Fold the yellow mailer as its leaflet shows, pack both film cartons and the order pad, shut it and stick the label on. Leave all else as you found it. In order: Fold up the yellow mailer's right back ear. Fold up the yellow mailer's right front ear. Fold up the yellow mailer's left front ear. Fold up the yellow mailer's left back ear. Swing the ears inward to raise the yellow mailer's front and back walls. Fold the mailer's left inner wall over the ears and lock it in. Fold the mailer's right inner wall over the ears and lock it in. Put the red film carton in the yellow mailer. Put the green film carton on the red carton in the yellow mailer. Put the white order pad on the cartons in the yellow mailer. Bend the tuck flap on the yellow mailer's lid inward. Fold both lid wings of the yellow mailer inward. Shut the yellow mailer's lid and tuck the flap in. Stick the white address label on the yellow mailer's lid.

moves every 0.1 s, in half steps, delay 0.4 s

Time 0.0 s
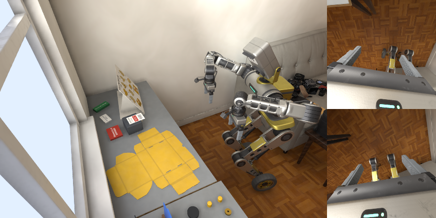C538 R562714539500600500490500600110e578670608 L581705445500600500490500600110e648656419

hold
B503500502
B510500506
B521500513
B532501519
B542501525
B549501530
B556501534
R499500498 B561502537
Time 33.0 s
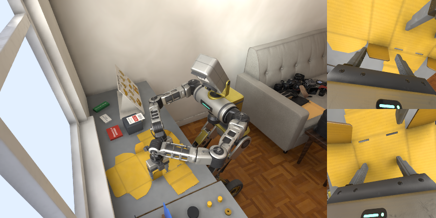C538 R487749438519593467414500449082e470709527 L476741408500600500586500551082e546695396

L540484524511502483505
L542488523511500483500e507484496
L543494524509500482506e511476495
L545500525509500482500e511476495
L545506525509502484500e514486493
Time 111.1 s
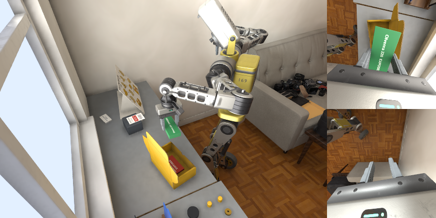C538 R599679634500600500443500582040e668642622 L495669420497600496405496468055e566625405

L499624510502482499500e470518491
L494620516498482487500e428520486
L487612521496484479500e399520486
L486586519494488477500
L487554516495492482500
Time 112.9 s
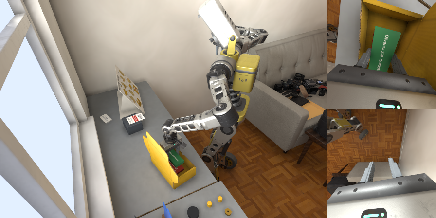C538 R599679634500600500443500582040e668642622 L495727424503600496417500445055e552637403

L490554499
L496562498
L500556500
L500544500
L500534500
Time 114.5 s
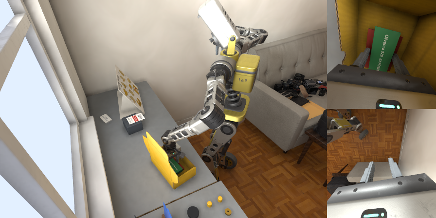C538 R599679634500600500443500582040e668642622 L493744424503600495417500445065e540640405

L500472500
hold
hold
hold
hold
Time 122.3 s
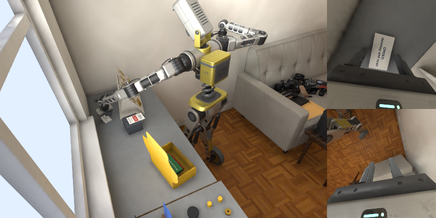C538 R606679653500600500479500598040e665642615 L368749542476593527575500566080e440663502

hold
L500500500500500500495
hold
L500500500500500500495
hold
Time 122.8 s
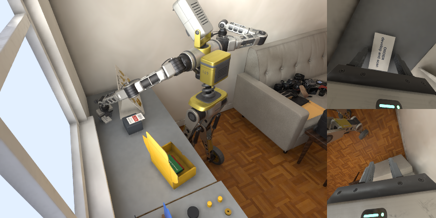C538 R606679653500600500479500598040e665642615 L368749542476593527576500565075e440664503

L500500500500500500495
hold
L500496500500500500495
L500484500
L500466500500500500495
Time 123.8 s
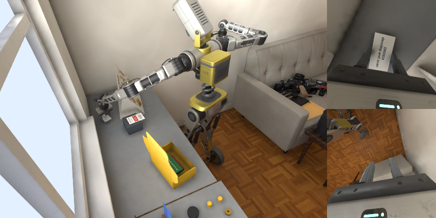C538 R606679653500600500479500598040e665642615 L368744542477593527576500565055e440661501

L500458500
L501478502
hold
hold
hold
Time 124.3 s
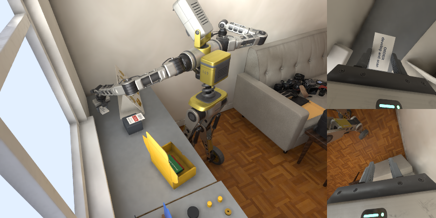C538 R606679653500600500479500598040e665642615 L368726542476593527576500565055e441652493

hold
L502480503500504500500
L506454506501508497500
L511420509499514496500
L516396516501520494500
L524384522502526496500
L533382528502532496500e500472493
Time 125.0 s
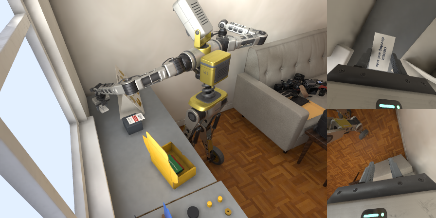C538 R606679653500600500479500598040e665642615 L368723543477593528577500564055e441651492

L544386533502538499500
L554394541503542501500
L569410550501546502500
L581424557502548503500
L593446563502550506500
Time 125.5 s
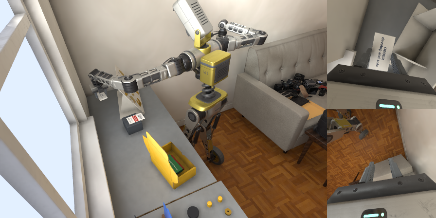C538 R606679653500600500479500598040e665642615 L374696547486594532588497548055e442645490

L599466566502550506500
L603488568501548504500
L606504569501546504500
L606520569499542503500
L605530567499538503500
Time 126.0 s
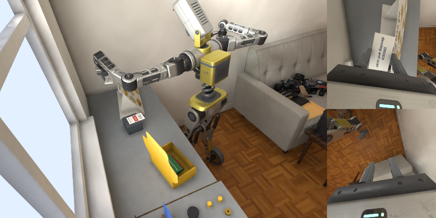C538 R606679653500600500479500598040e665642615 L393673561498593537600500507055e442642489

L603538564498534501500e485504532
L600544563498530501500
L597550563500528500500
L596558561499526498500
L593560560498524497500
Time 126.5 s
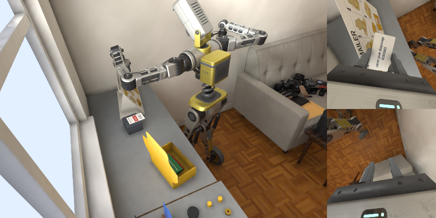C538 R606679653500600500479500598040e665642615 L421675579508593535594504467055e439643494

L592560559498522497500
L588562557499518496500
L582560554499516496500
L563546540499512496500
L542530527501508497500e502512539
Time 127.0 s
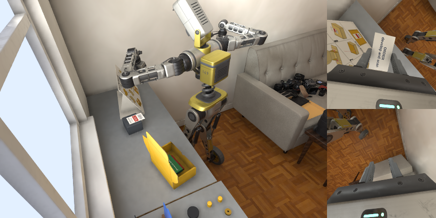C538 R606679653500600500479500598040e665642615 L447689596517594530582503443055e435648508

L522516514
hold
hold
hold
hold
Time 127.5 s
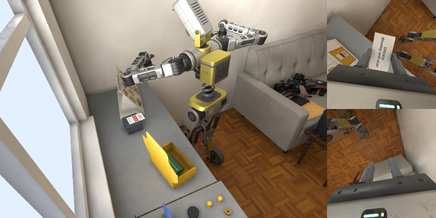C538 R606679653500600500479500598040e665642615 L466703608524593526574500433055e434656524

hold
L498498501
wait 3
B497500502
B491500508
B483500517
B474499526
L501500497 B465499534
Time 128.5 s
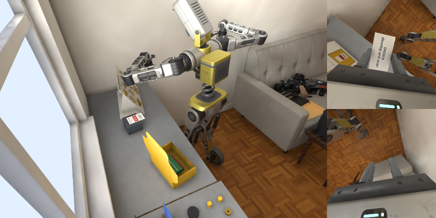C538 R606679653500600500479500598040e665642615 L467703609524593527574500433055e434656525

R500500500 L501500497 B456498542
B449498549
L501498497 B444497555
B439497560
R500500500 B435496564
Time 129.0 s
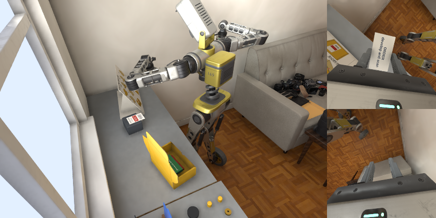C538 R605679650500600500473500596040e667642615 L469703598523593528578500437055e444656508

B432496566
B431496568
R500500500 L500500500 B430496568
B431495568
B433495566
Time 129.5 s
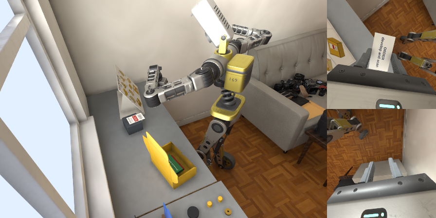C538 R605679636500600500454500589040e673642615 L482704558517593532589500454055e478656463

B436496563
B440497558
B446498553
B453498547
B460498540
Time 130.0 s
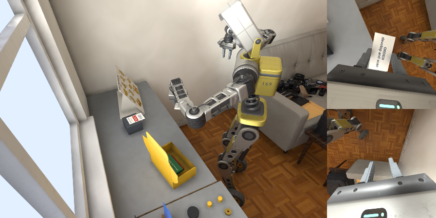C538 R610679618500600500431500573040e680642617 L514703509507593536598500480055e530656420

L498500504 B467499531
R501500502 B476500523
B485500515
B495500507
R498502501 B506500508
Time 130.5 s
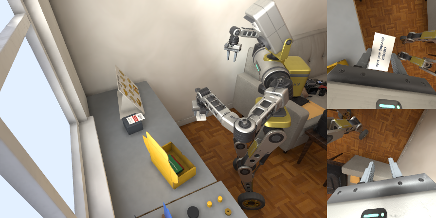C538 R616679607500600500419500558040e685642619 L543703481500593536600500499055e575656397

L498502501 B518500520
B529501536
R494500499 L496502498 B539502549
B548503559
B555503567
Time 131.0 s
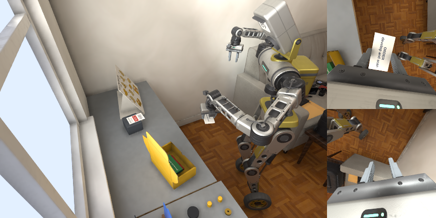C538 R617679605500600500416500554040e685642620 L550703475498593536600500505055e587656393

R497500499 L499502498 B558504572
B559504574
L502500499 B558504572
B554503567
B548503559
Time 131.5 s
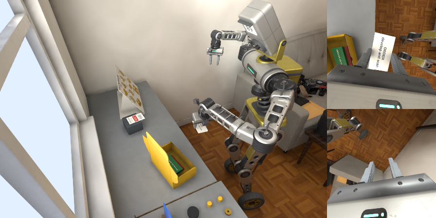C538 R575679595500600500407500537040e639642623 L534703455491593535597500524055e586656381

B539502549
B529501536
B517501522
R504500502 L502498503
R505500504 L501498504
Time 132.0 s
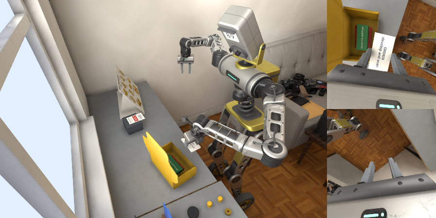C538 R523679570500600500401500512040e578642613 L519704424483593532588500548055e588656366

hold
hold
hold
hold
hold
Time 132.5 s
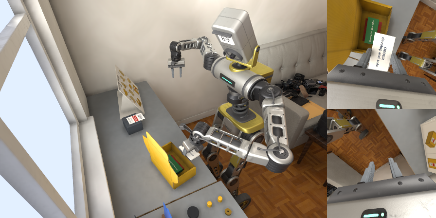C538 R510679560500600501400500504040e562642608 L516704414481593530584500554055e590656362

L486516507
L470534513
L451552521500498500500
L439566524
L434574527
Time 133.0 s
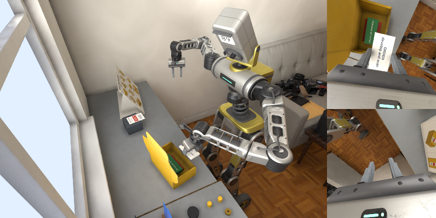C538 R510679561500600500400500505040e562642608 L517703415480593530584500554055e589656362

L434574527500498500500
L443574523
L458572516
L472564509
L484554506
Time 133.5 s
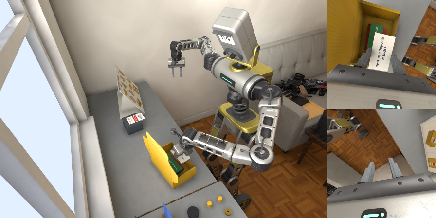C538 R510679561500600500400500505040e562642608 L503718420481593530584500555055e577663369

L495542503
L500530500e499508506
L500518500e498500501
hold
hold
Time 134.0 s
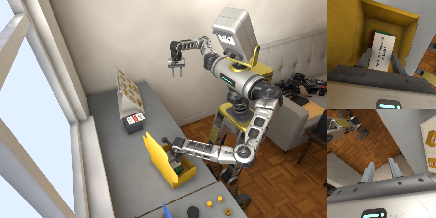C538 R510679561500600500400500505040e562642608 L493736424481593530583499555055e568672378

L500498500500500500510
L500486500
L500468500
L500450500
L500438500
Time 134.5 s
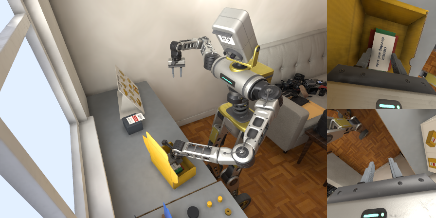C538 R510679561500600500400500505040e562642608 L493740424480593530583500555055e568673379

L500444500
L500460500
L500480500
hold
hold
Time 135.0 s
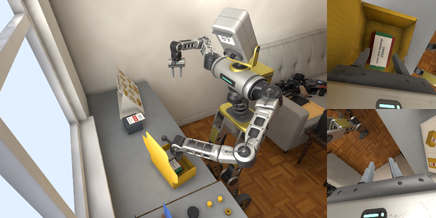C538 R510679561500600500400500505040e562642608 L493730424480593530583500555065e568669377

hold
hold
hold
L501502502
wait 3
R482504488502512503500 L502496496
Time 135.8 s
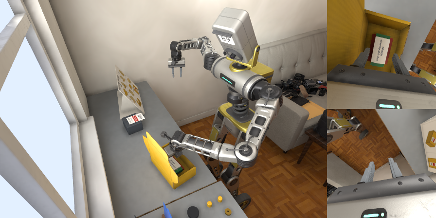C538 R510679561500600500400500505040e562642608 L493725424480593530583500555065e568667376

R458506473504524507500 L507490493
R430510456507540510500 L511486488502498499500
R410512440508554512500 L515482483
R401514427507560514500 L522476478503498501500
R401514420507562517500 L527472475503498501497
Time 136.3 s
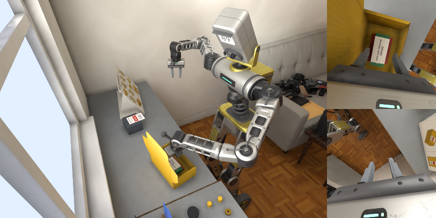C538 R508680559498600501401498511040e560641608 L493724424480593530583500555065e568667375

R407512411505562518500 L530468473503498501500
R413508402501560519500e380508417 L529462468504498499496
R423506395496558519500e395504411 L528462467504498499500
R433504389492556520500e410506404 L527462465504498499500
R441502383486554519500e424506404 L525460466504498499500
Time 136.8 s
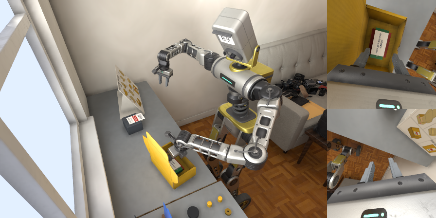C538 R483683541489599511419485557040e527640599 L499718419479593531582499557062e574665371

R449498377481552515500 L522456464506498501495
R460496375475550509500 L518458462
R469494371470550506500 L514460459506500501497
R478494370465550502500 L506462458507500503500
R486492370461548495500 L501464454507498503496
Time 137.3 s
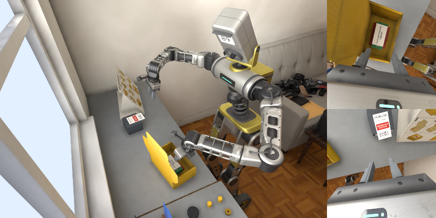C538 R465685511481597513462481591040e500642574 L506707410478591535581497559055e584660364

R493490370458550484500e482506423 L494470451507500503500
R498488371457550476500 L486478450508502504495
R503486378457550468500 L479492451509502506500
R508488389459550457500 L475502452510502508500e494500502
R508488403464546450500 L474510457509502506500
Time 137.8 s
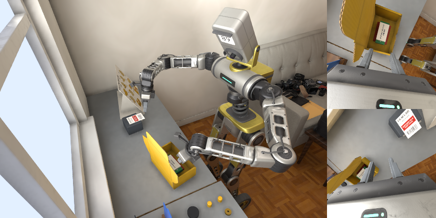C538 R459683480482598495503506600040e490645550 L509698400476589539581496559048e591656361

R507490416469544443500 L474514462506502506500
R505492432478540438500 L477516470506502506500
R505494446484534436500 L482514476504502507497
R503496462488528443500 L488510482
R501498476493520454500 L491506487501500502500
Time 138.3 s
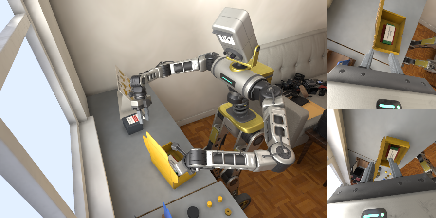C538 R461680446509592461558527577040e488649531 L503696386472584547582495557043e590655361

R498498489497510473500
R499498496497504492500 L498502497
hold
hold
R498500501500500500500
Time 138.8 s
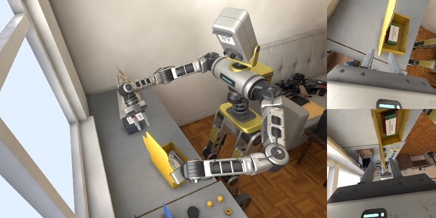C538 R461679435538575446582499557040e491651515 L499699380470581550583496556040e587658363

hold
hold
Re502508492
Re506518487
Re506520484
Re506518484
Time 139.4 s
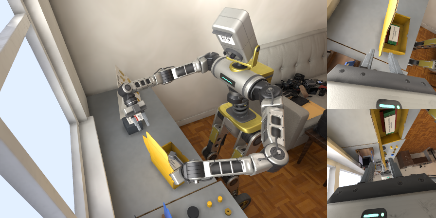C538 R461679435540573445583496555040e491651514 L499699380470581550583496556040e587658363

Re508518483
Re509518477
Re512518478
hold
hold
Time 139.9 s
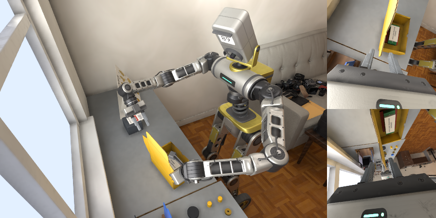C538 R461679435540573445583497556040e492655511 L499699380470581550583496556040e587658363

hold
R506512491 L501518504
R515524483 L498536508501502502500
R522532476498500501500 L498548511
R524534474 L497550509498500501500
